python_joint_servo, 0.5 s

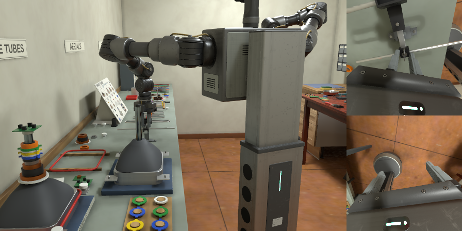R joints 137 52 -129 132 -73 20 157, 397 -357 313, 0 -1 -100, 11 -99 1, 110. L joints 96 43 -122 107 -63 -3 -73, 479 326 102, 0 0 -100, -71 -70 0, 26. Torso joints 755. Base. Camera -1028 754 516, 91 -35 -23, -36 -93 -2
right.servo_j([2.386, 0.910, -2.251, 2.300, -1.266, 0.348, 2.732])
right.gripper.move(0.110)
left.servo_j([1.680, 0.747, -2.122, 1.869, -1.097, -0.056, -1.274])
left.gripper.move(0.026)
torso.move(0.755)
base.move(0.000, 0.000, 0.000)

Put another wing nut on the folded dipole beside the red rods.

right.servo_j([2.385, 0.910, -2.251, 2.298, -1.266, 0.347, 2.731])
left.servo_j([1.796, 0.979, -2.164, 2.035, -1.157, -0.064, -1.267])
left.gripper.move(0.020)
